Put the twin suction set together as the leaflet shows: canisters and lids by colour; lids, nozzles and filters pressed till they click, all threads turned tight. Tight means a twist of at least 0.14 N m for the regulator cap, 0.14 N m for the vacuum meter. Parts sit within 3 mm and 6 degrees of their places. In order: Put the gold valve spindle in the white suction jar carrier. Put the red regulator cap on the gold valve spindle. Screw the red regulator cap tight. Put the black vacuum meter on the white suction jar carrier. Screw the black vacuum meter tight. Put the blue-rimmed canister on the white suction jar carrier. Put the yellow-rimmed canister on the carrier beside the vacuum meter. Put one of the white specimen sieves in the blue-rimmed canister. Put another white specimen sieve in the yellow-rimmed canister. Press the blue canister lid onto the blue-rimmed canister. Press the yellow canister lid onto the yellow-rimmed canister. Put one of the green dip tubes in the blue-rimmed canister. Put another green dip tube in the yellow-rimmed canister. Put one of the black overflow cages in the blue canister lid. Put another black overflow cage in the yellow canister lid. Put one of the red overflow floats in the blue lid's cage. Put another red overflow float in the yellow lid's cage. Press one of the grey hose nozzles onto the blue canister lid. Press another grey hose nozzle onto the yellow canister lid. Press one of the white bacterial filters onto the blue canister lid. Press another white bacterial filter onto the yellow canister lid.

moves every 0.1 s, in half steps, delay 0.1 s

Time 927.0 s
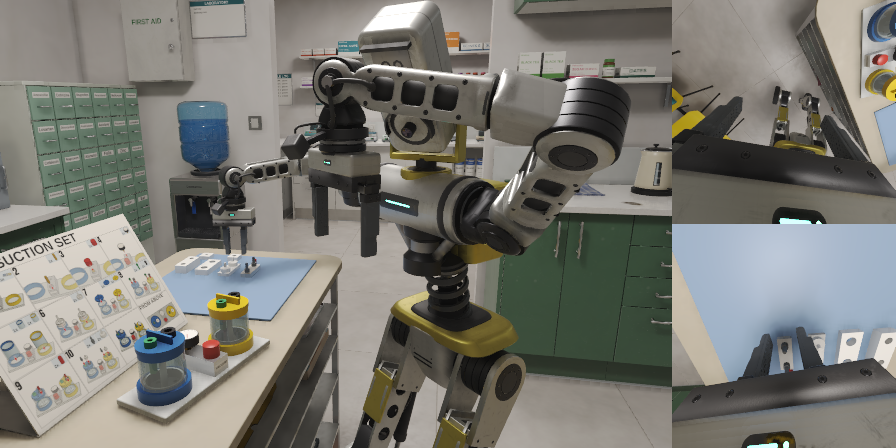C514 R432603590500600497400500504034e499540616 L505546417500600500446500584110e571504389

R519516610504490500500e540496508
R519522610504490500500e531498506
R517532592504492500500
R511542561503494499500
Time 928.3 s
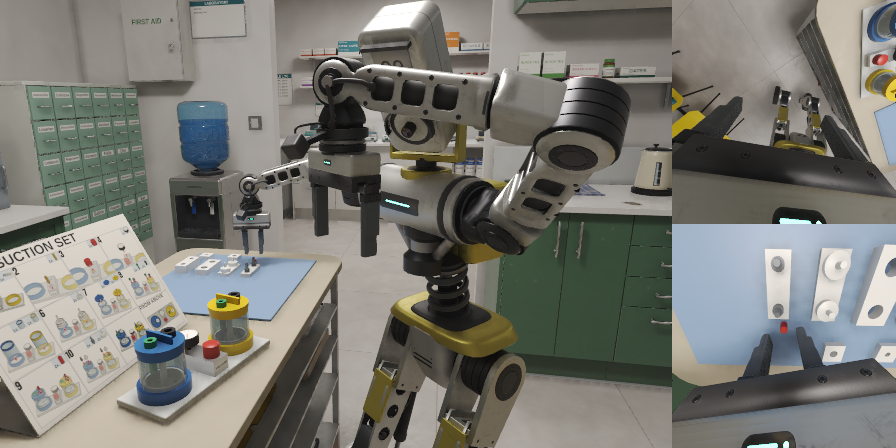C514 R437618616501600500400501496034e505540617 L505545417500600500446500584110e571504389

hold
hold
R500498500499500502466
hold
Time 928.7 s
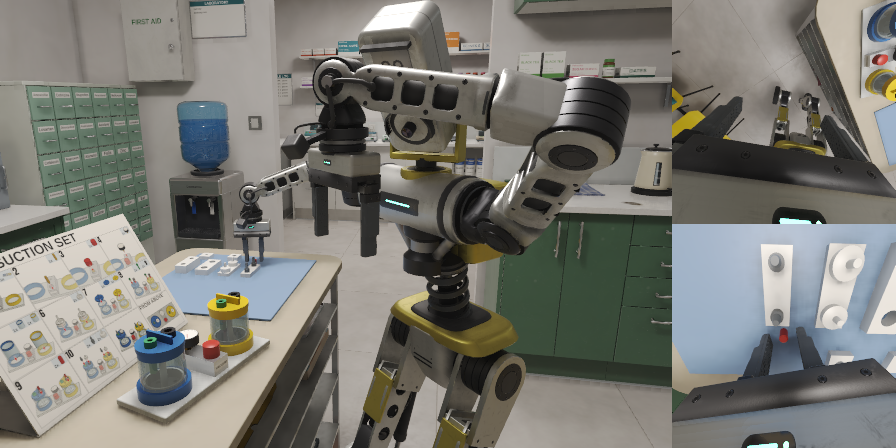C514 R436619616500600500400500496026e504540617 L505545417500600500446500584110e571504389

hold
hold
hold
hold
R500488500
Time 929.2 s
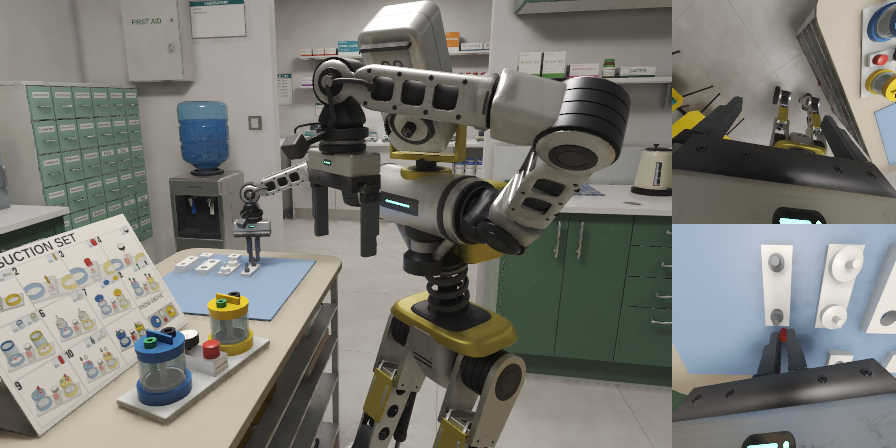C514 R436619616500600499400500496010e505540617 L505545417500600500446500584110e571504389

R501472498
R504446486500502500500
R509426471500504500500e523492502
R516428443500506500500e523494502
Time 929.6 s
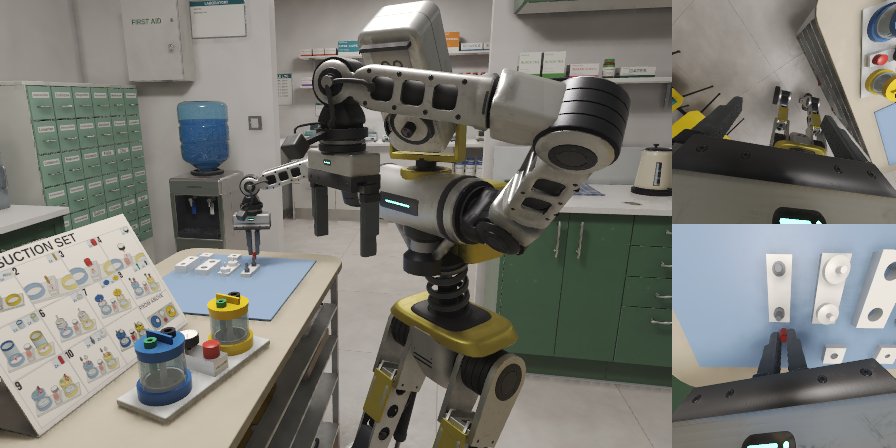C514 R437609613500600500400500497010e508538617 L505546417500600500446500584110e571504389

R522444420500510500500e522494501
R525464404500512500500e509492500
R527476400500512500500e498498499
R524480397498512499500
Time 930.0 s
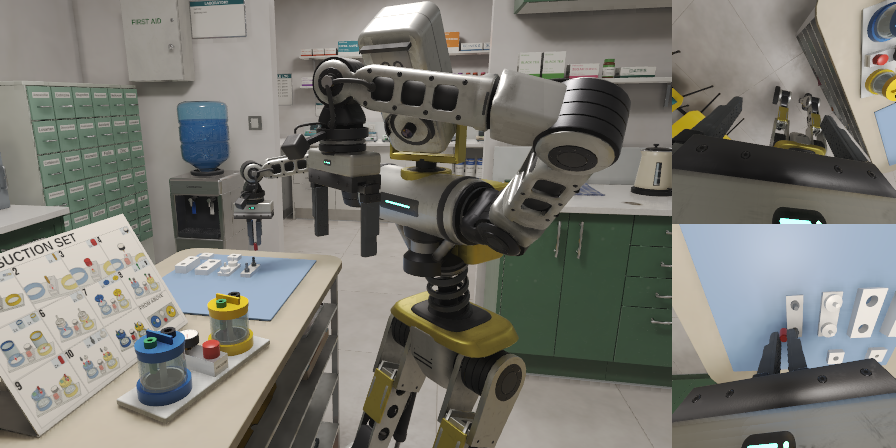C514 R443599591499600501400499506010e511537617 L505545417500600500446500584110e571503389

R522482396498512499500
R521482395498512499500
R519482394500512500500
R516482395500512500500e439514489
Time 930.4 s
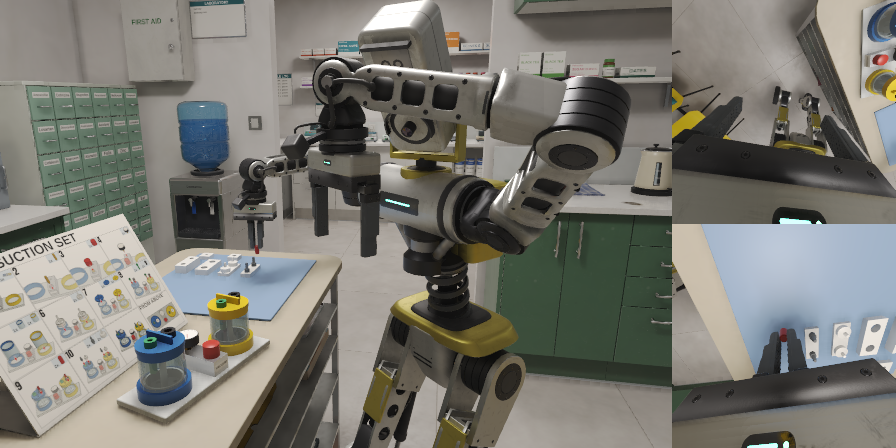C514 R447595572499600501401499514010e504537616 L505545417500600500446500584110e571503389

R514482394497514501500e427520481
R512480395497514501500
R509480396500512500500
R507482395500512500500
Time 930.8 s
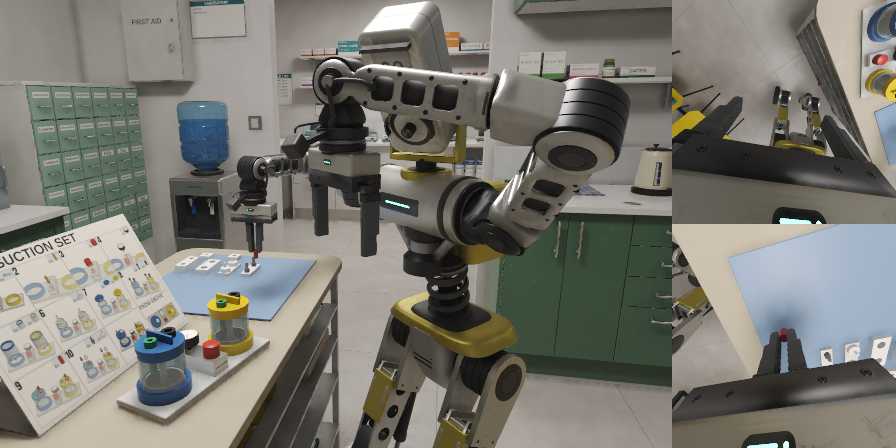C514 R449591549498600500403498523010e486542611 L505545417500600500446500584110e571504389

R504482393500514500500
R504480393500514500500
R502480393499512502500
R499480394499512502500e407516401
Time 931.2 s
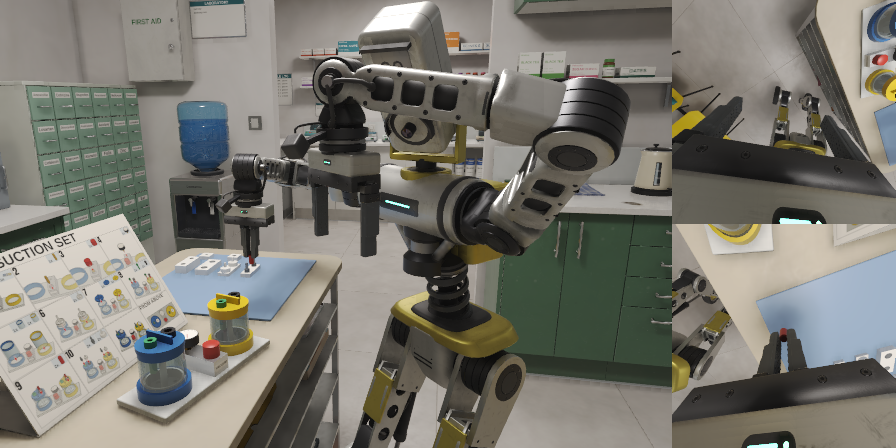C514 R450587527498600501405498532010e463548596 L505545417500600500446500584110e571504389

R496480395500514500500e419510396
R495482394500514500500e431500393
R495484394497512501500e445484395
R493488397497512501500e460468406 Le498502499
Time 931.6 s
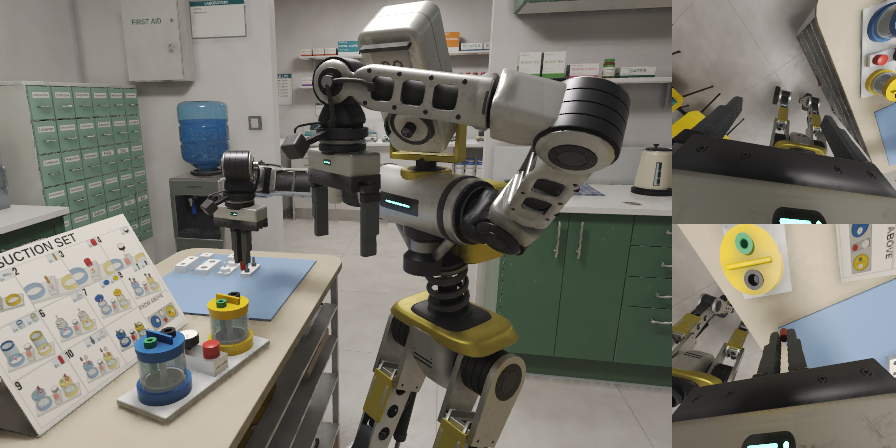C514 R449583501498600501409498542010e448548573 L505546417500600500446500584110e571504389

R492498408499510502500e471476416
R494518438499506502500e483496446
R497534470e494510475
R500528491498502499500
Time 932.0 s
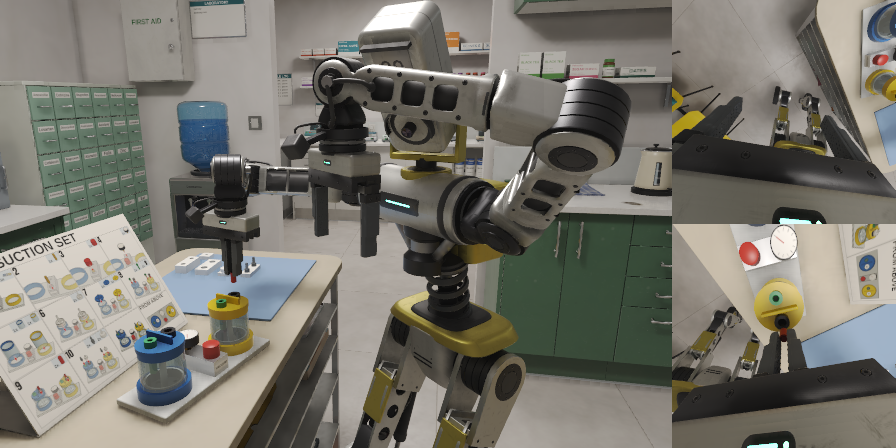C514 R448586490497600501411497545010e444546560 L505546417500600500446500584110e571504389

hold
hold
hold
R499504502
R497508501
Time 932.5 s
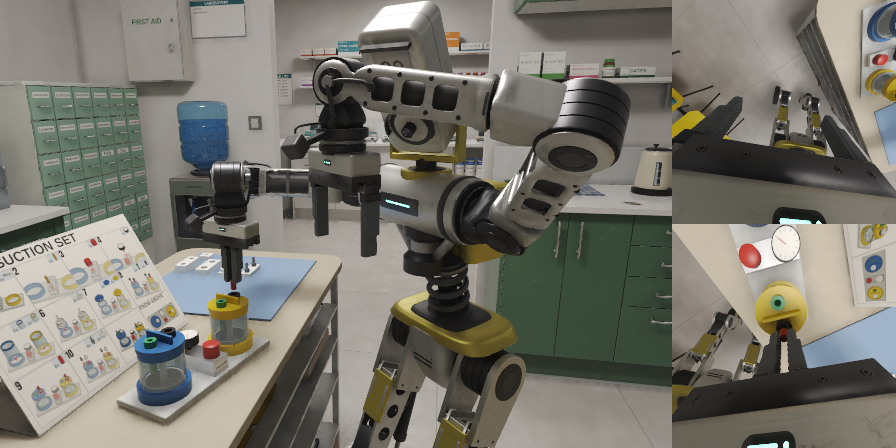C514 R448587490498600501411498546010e444546560 L505545417500600500446500584110e571504389

R500510500
R500512500
R500514500
R500514500
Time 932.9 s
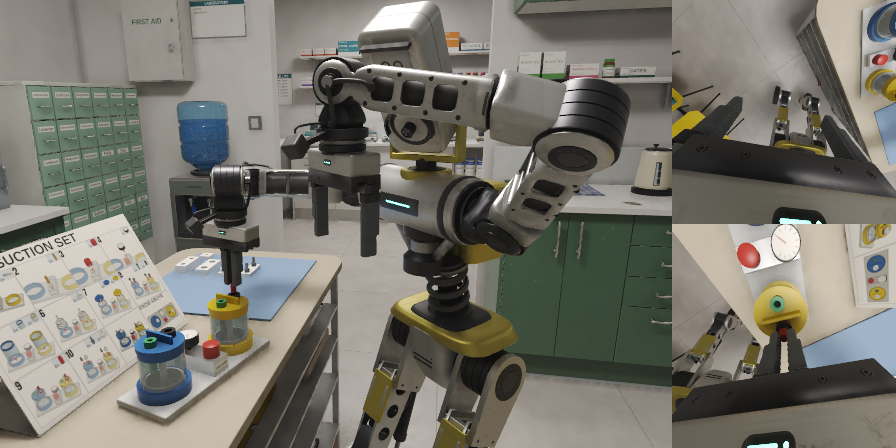C514 R448590490498600501411498546010e444548560 L505545417500600500446500584110e571504389

R500508500
hold
hold
R500508500
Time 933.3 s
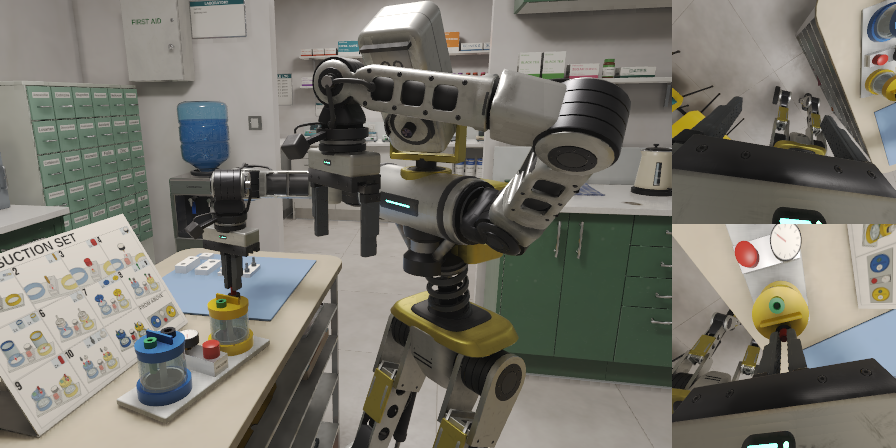C514 R448591490498600501411498546010e444548560 L505545417500600500446500584110e571504389

R500516500
R500516500
R500508500
R500504500
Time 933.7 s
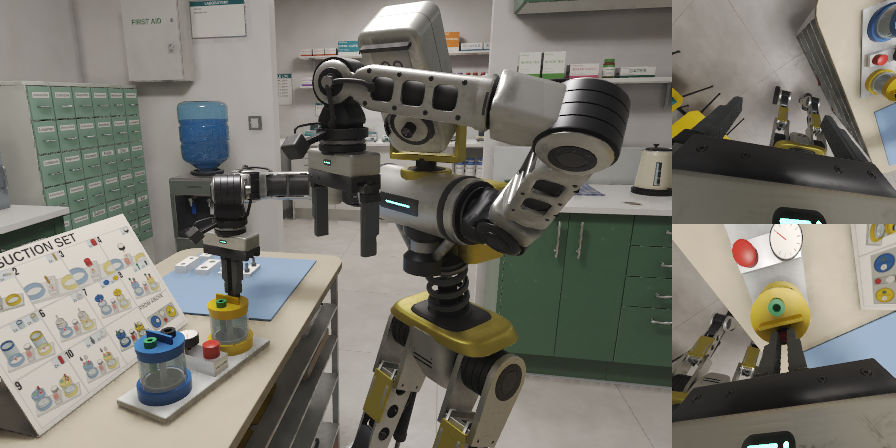C514 R448594490498600501411498546010e444549561 L505545417500600500446500584110e571504389

hold
hold
hold
R500498500500500500514
hold
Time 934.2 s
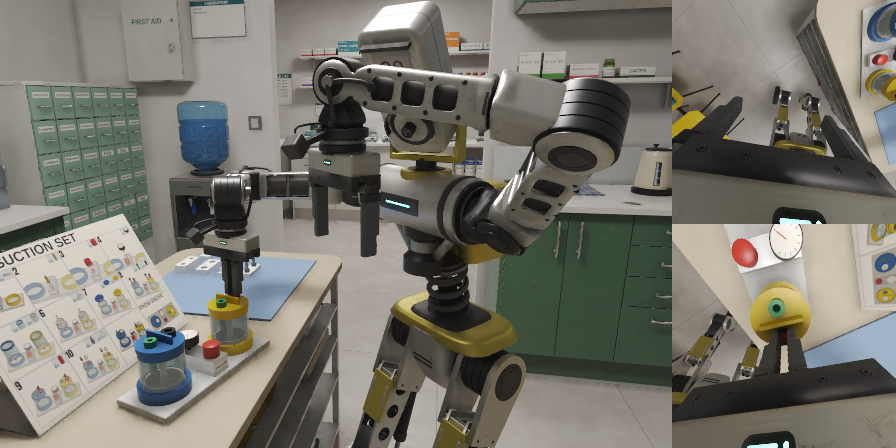C514 R448594490498600501411498546021e444549561 L505545417500600500446500584110e571504389

R500500500
hold
R500496500
R500488500
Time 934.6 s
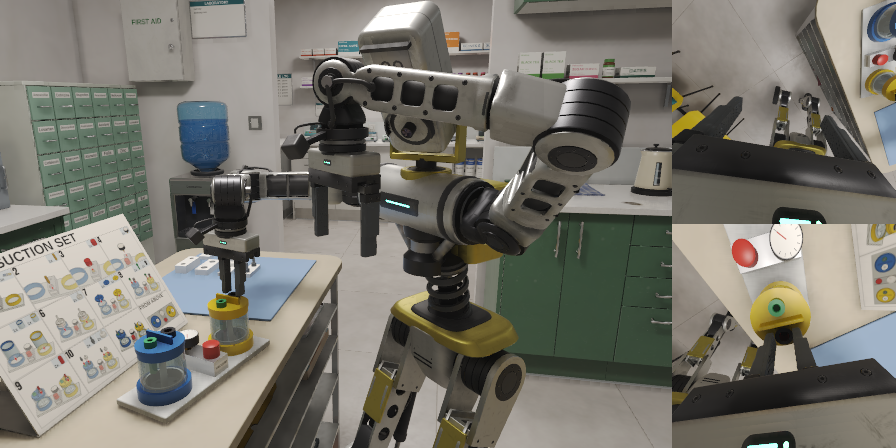C514 R448594490498600501411498546024e444549561 L505545417500600500446500584110e571504389

R499478515
R497468540
R494472570500500500510
R491488595
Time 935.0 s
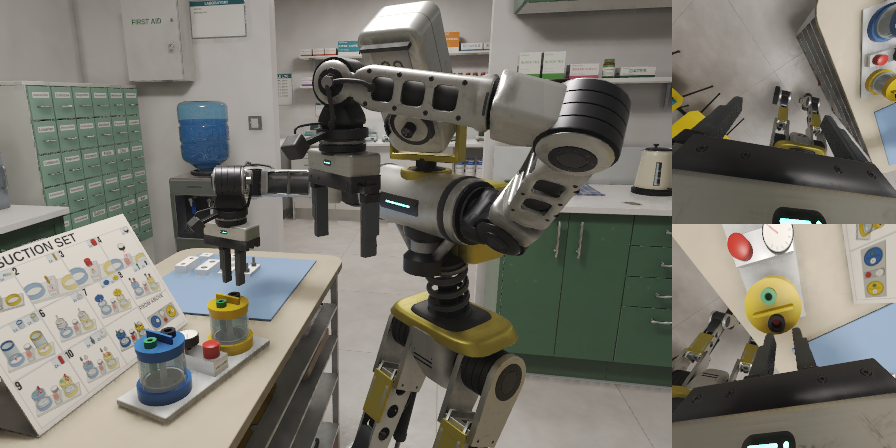C514 R447588500497600500411497546034e446547568 L505545417500600500446500584110e571504389

R488504609
R491512613
R491516613501500498500
R489516612
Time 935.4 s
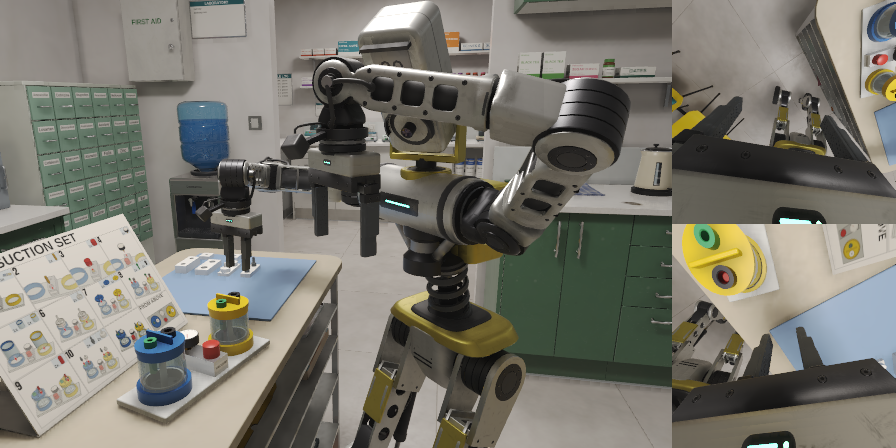C514 R445590521498600500411498546034e459547591 L505545417500600500446500584110e571504389

R489516612
R489514612
R489516612501498498500
R489516612e592490554
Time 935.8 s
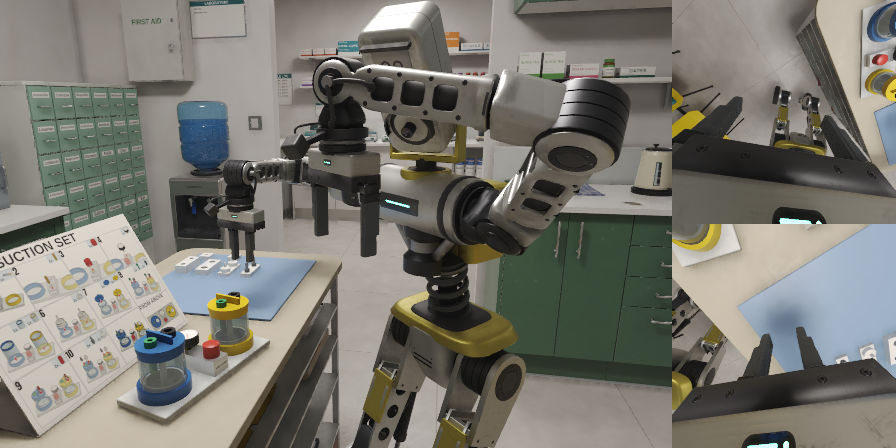C514 R443593545499600500411499546034e479544608 L505545417500600500446500584110e571504389

R489516614e591492545
R489514614500500500500e582490532
R489514612e573488523
R489516612e563492516
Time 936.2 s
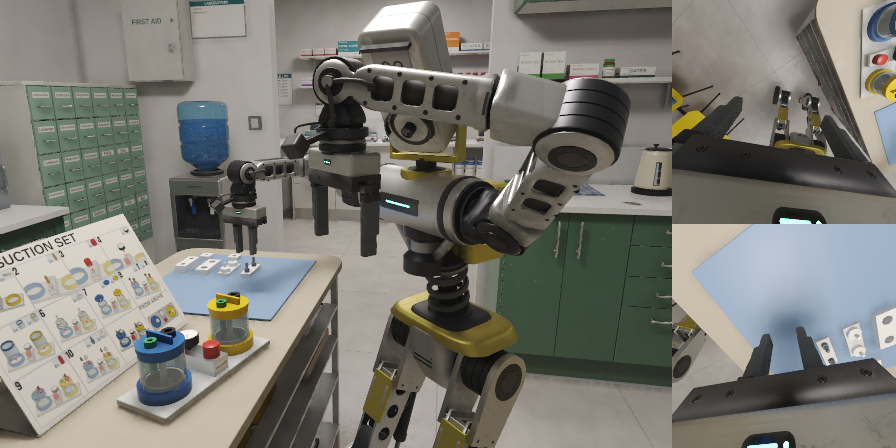C514 R440597570499600500411499545034e497542615 L505545417500600500446500584110e571504389

R489516612e552498511
R489516612
R489518612500500500500
R490524610
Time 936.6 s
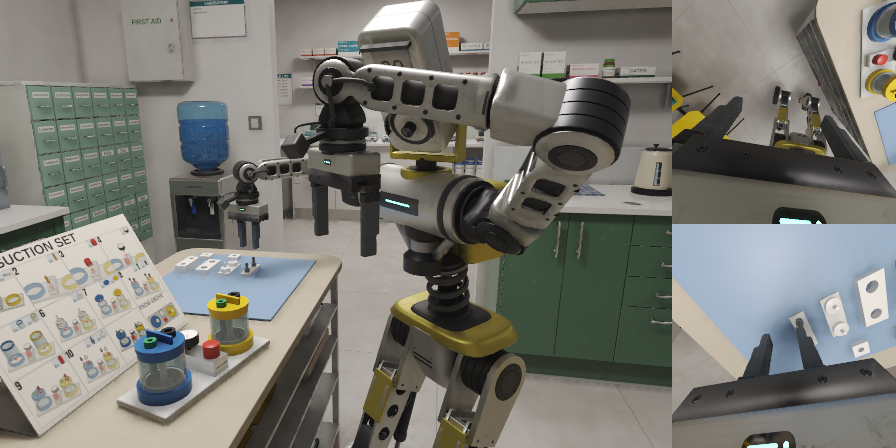C514 R438601597500600500411500545034e507541617 L505545417500600500446500584110e571504389

R492534591
R493542561e502510501
R496536531e496512500
R498518510e494502499
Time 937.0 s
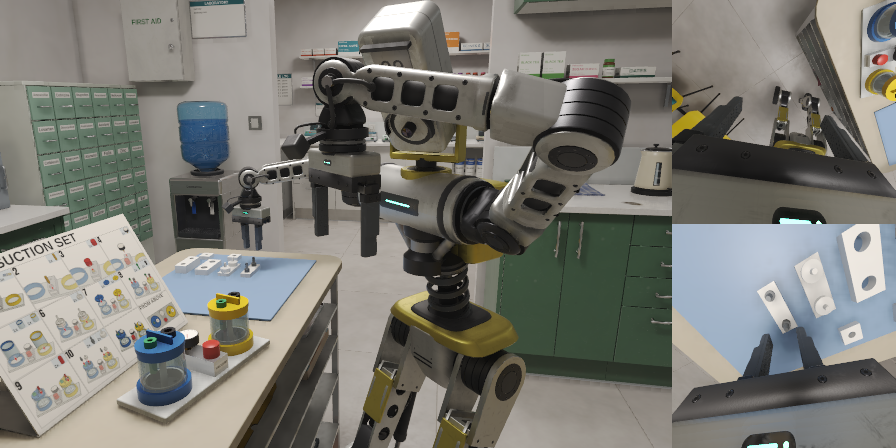C514 R437608608500600500411500545034e508542618 L505545417500600500446500584110e571504389

Re500498500
hold
hold
hold
R500524500
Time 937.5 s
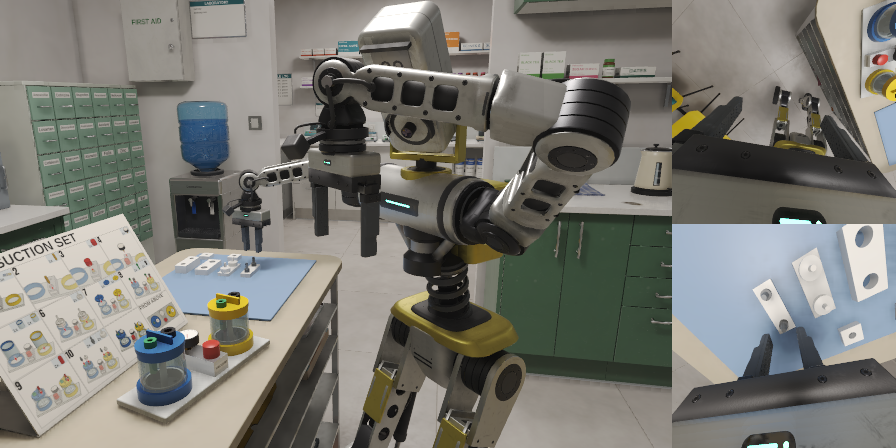C514 R437608608499600500411499545034e508542617 L505545417500600500446500584110e571504389

R502546501501500498500
R500554500
R500548500
R500530500
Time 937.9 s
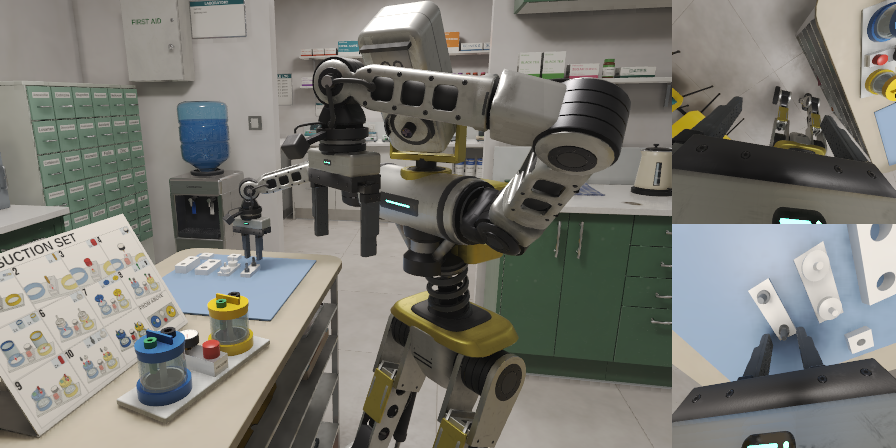C514 R437619608500600500411500545034e505542617 L505545417500600500446500584110e571504389

hold
hold
R500498500500500500466
hold
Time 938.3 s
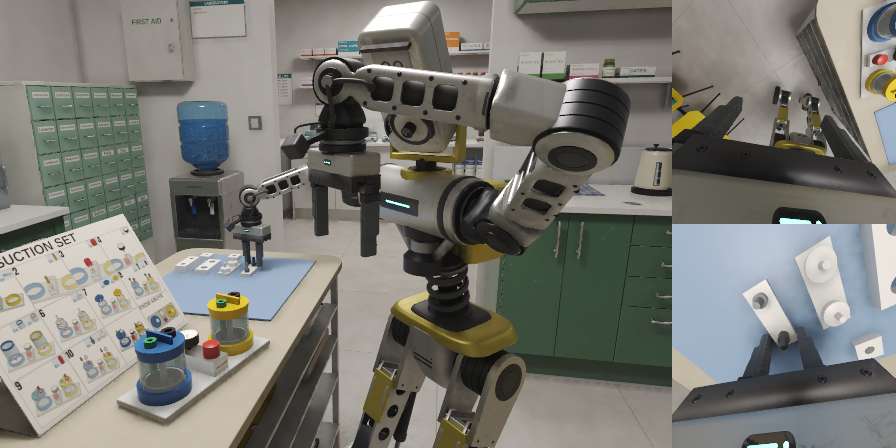C514 R437620608500600500411500545026e505542617 L505545417500600500446500584110e571504389

hold
hold
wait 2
R500486500
R500466496
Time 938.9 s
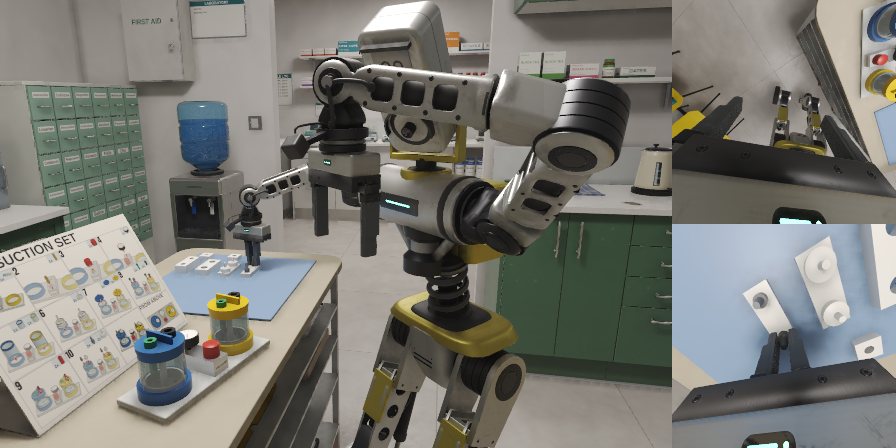C514 R437619608500600500411500545014e505542617 L505545417500600500446500584110e571504389

R499444479e513498501
R496430456e506500501
R494434429e487504499
R492450408
